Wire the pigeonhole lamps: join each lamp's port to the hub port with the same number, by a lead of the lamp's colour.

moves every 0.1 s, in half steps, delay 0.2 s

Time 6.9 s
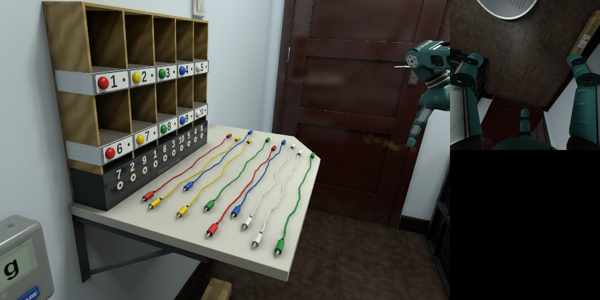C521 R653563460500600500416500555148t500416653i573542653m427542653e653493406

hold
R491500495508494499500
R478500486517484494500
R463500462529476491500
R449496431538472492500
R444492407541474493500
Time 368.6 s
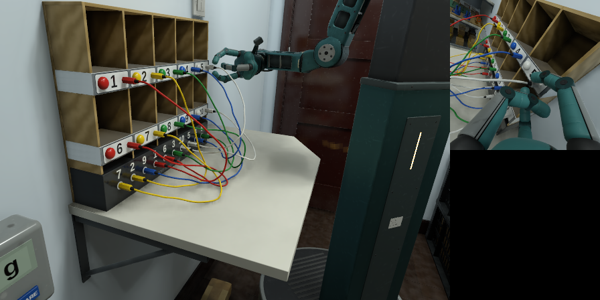C521 R496522491419507442442495581031t500530606i518510652m482510653e585507500

hold
hold
Ri483490494m517490493
Ri479488488m522487487
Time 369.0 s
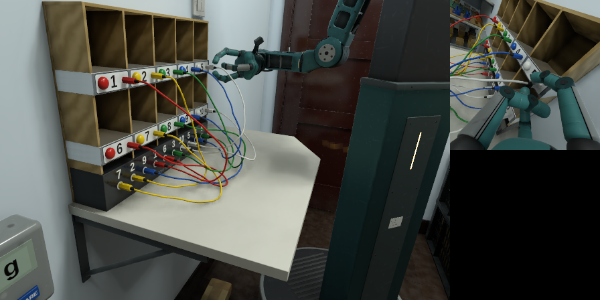C521 R496522491419507442442495581031t500530606i518510652m482510653e585507500

Ri479488486m521488486
Ri480488484m520488484
Ri480489484
Rm520489484
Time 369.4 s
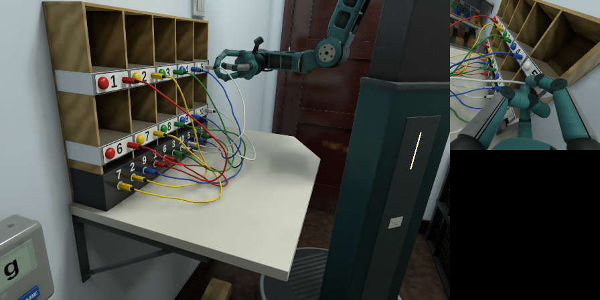C521 R495522491419507442442495581016t500530606i508505649m492505649e585507500

hold
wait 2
R498500502
R494500504
R492500508
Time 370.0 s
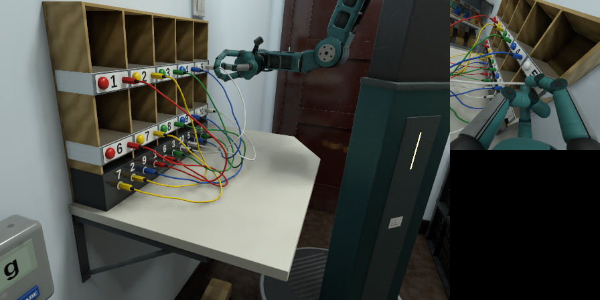C521 R495522491419507442442495581016t500530606i508504648m492505648e585507500

R489500512
R485498511
R482496509
R480498509500502500500
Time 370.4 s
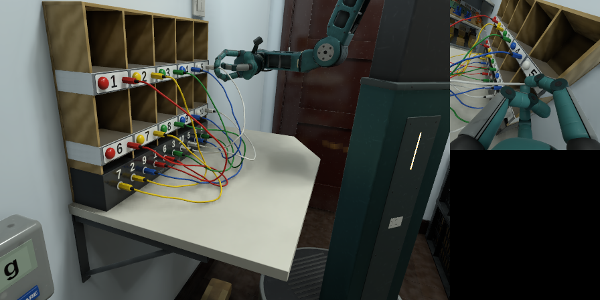C521 R495522492419507441441495581015t500530606i507504648m492505648e583507501

R476500511
R473502513
R471504517
R469504521
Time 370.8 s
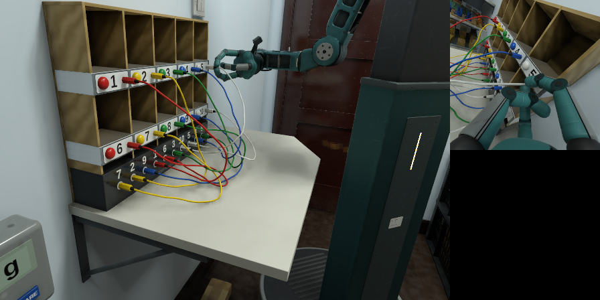C521 R495522492420507441441495580015t500530606i507504647m492505647e582507502

R469504525
hold
hold
R469500525
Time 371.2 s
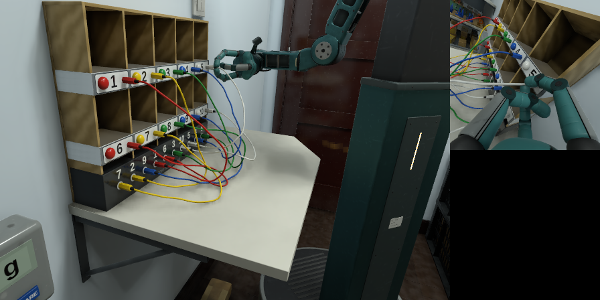C521 R495522492420507440440495580015t500530606i507504647m492505647e581506503

R467498525
R465500522
R467502519
R477502511
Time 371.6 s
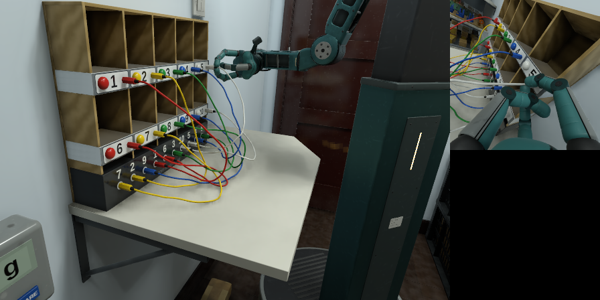C521 R495522492421507440439495579015t500530606i507504647m492505647e581506503

R490500502
R498500498
R500500496
R502500496
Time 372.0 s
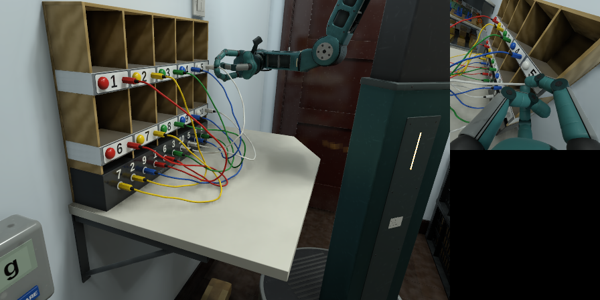C521 R495522492419507441441495581015t500530606i508504647m492505647e583507501

hold
R500500498
R500500498
Ri498499497m503498497
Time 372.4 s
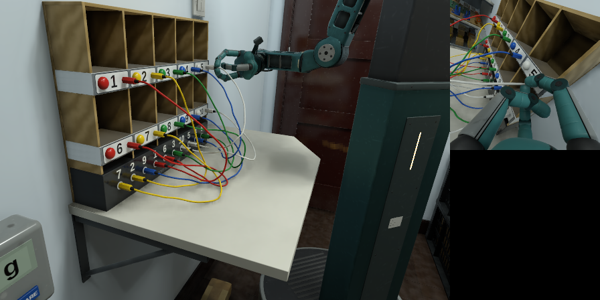C521 R495522491419507442442495581016t500530606i508504648m492505648e584507500

Ri510506499m490506499
Ri510506498m490506498
Ri510506498m490506498
Ri508505503m492505503
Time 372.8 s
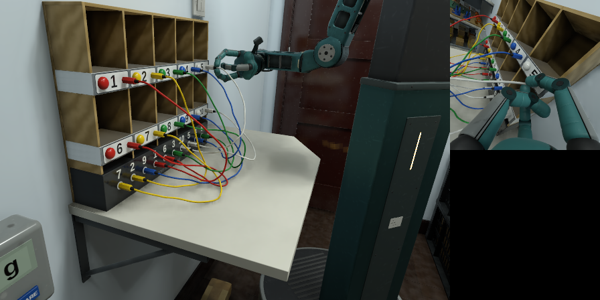C521 R495522491419507442442495581018t500530606i510506647m490506647e584507500

R500500502i502501505m498501505
Ri497498504m503498504
Ri497498504m503498504
hold
